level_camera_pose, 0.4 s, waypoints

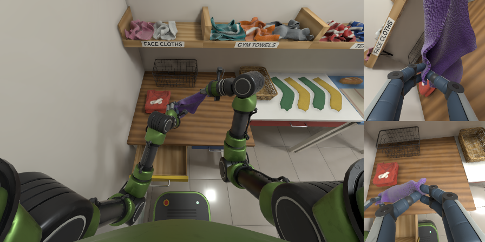R 140 482 468, 1 80 61, 100 0 -2, 0, tips 0 -15 142, 12 0 146, -12 -3 144. L -38 591 473, 5 34 94, 49 81 -32, 0, tips 0 6 145, 12 -5 147, -12 -5 146. Base. Head 0 57. Camera 1639, 0 84 54, 100 0 0
R535620367501580561600500498000t500500500i500500500m500500500 L491648368505534594549581468000t500500500i500500500m500500500 B500500500 E500500

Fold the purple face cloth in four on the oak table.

R537629362501584554600500498000t500522489i500478487m500483489 L487645364510538592527588461000t500470480i500524486m500524486
